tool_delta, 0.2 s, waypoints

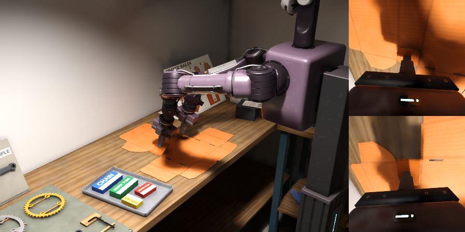R 46 879 1794, -20 97 16, 76 26 -59, 0. L -58 880 1659, -20 97 16, 76 26 -59, 0. Base. Camera 1770, 0 41 91, 100 -1 0

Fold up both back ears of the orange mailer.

R517492467500500500501 L483492467 B500500500
